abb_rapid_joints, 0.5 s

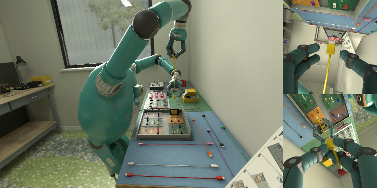R joints 151 62 -92 89 -31 89 90, 385 -44 448, -15 35 -92, -87 40 29, 0, tips 0 -10 144, 12 14 147, -12 1 143. L joints 102 76 -92 121 -15 30 11, 388 16 200, -13 -90 -41, 99 -9 -12, 36, tips 0 27 145, 12 -26 146, -12 -26 147. Torso joints 438. Base. Camera 305 -937 501, -13 95 -28, 99 11 -8
T_ROB_R: MoveAbsJ [150.6,62.0,-91.9,89.5,-31.1,89.1,89.7], vmax, fine, tool0;
T_ROB_R: g_MoveTo 0.4;
T_ROB_R: Set_thumb [0.0,-10.4,144.1];
T_ROB_R: Set_index [11.5,13.5,146.9];
T_ROB_R: Set_middle [-11.5,0.7,143.3];
T_ROB_L: MoveAbsJ [102.0,75.8,-91.7,120.8,-15.1,30.0,11.1], vmax, fine, tool0;
T_ROB_L: g_MoveTo 36.0;
T_ROB_L: Set_thumb [0.0,27.0,145.5];
T_ROB_L: Set_index [11.5,-26.2,146.3];
T_ROB_L: Set_middle [-11.5,-26.0,146.9];
Set_torso [438.1];
Set_base [0.0,0.0,0.0];

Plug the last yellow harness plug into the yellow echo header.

T_ROB_R: MoveAbsJ [150.7,62.0,-91.8,89.4,-31.1,89.1,89.7], vmax, fine, tool0;
T_ROB_R: g_MoveTo 0.0;
T_ROB_R: Set_thumb [0.0,-2.3,140.3];
T_ROB_R: Set_index [11.5,2.4,142.8];
T_ROB_R: Set_middle [-11.5,-0.8,142.6];
T_ROB_L: MoveAbsJ [128.7,66.8,-106.0,112.3,-31.8,48.9,44.6], vmax, fine, tool0;
T_ROB_L: Set_thumb [0.0,27.1,145.4];
T_ROB_L: Set_index [11.5,-26.3,146.2];
T_ROB_L: Set_middle [-11.5,-26.1,146.8];
Set_base [-0.2,0.0,0.0];
